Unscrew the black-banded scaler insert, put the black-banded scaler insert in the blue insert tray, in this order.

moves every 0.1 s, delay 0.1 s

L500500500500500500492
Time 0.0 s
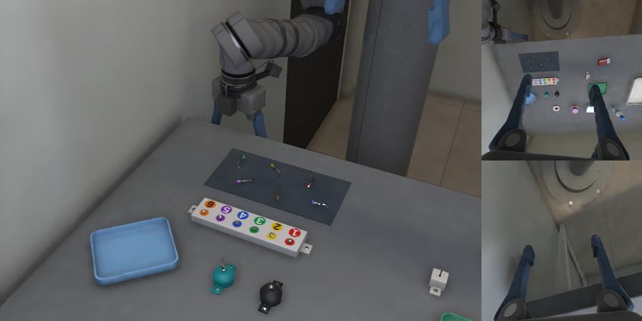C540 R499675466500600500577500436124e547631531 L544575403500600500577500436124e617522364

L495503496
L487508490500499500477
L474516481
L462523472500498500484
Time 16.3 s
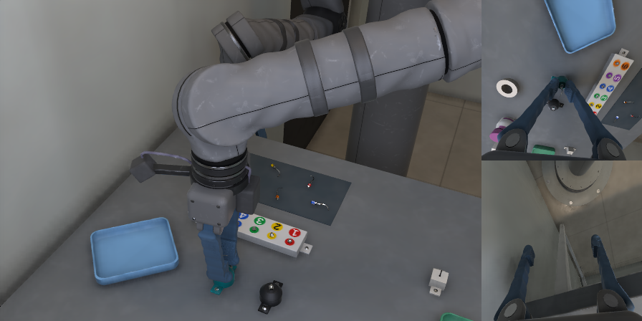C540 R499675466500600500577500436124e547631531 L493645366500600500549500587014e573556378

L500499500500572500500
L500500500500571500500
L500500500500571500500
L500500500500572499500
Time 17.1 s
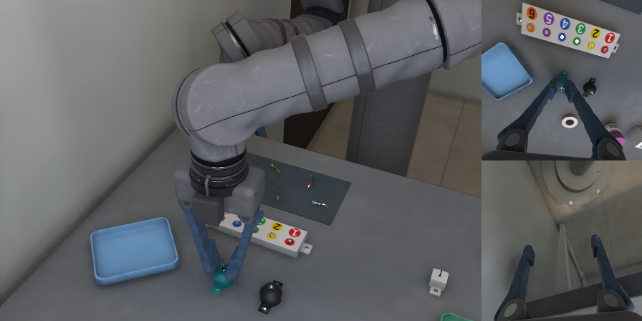C540 R499675466500600500577500436124e547631531 L493645366500600500588500453014e571552378

L500500500500502500500
L500500500500478500500
L500500500500455500500
L500500500500437500500
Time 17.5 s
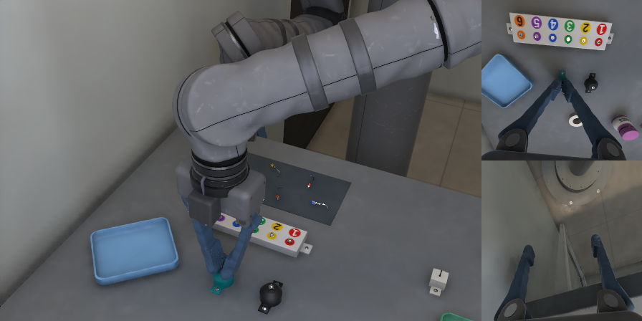C540 R499675466500600500577500436124e547631531 L493645366500600500591500458004e572552378

L500500500500430500500
L500500500500428500500e503509499
L500500500500428500500
L500500500500427500500
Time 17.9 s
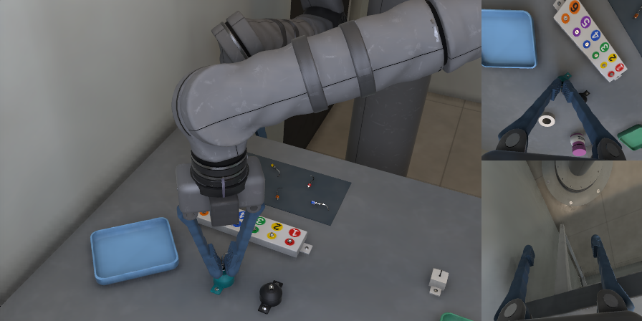C540 R499675466500600500577500436124e548631531 L494645366500600500594500535004e572554378

L499500500500427501500
L499500500500427501500
L499500500500428501500
L499500500500428500500
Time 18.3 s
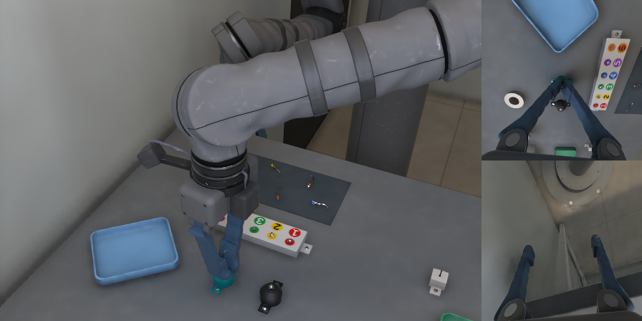C540 R499675466500600500577500436124e547631531 L494645366500600500537500593004e573557378

L499500500500428500500
L499500500500427500500
L499500500500427500500
L499500500500427500500
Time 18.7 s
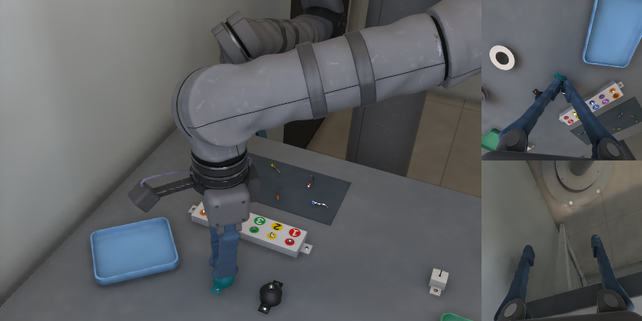C540 R499675466500600500577500436124e548631531 L494645366500600500456500590004e574559378

L499500499500428500500e503512501
L499499499500428500500
L499499499500428500500
L499499499500427500500
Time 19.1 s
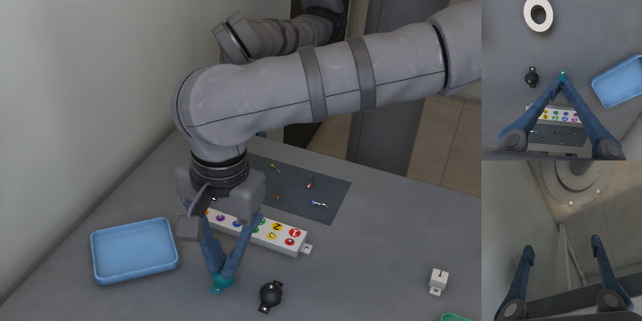C540 R499675466500600500577500436124e548631531 L494645366500600500404500528004e574562378

L499498499499427500500
L500498499499427500500
L500498499499428500500
L500498499500428500500
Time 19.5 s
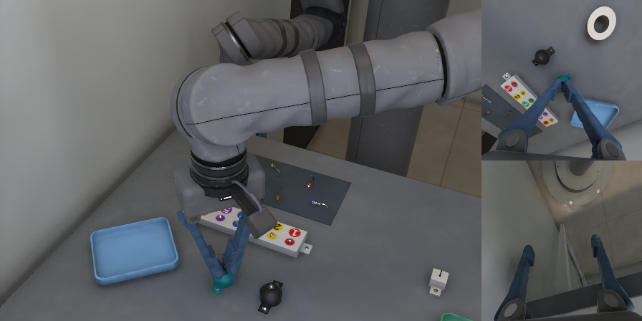C540 R499675466500600500577500436124e548631531 L494645366500600500415500447004e575566379

L500498499500428500500
L500498499500427500500
L500498500500431500500
L500498500500450500500
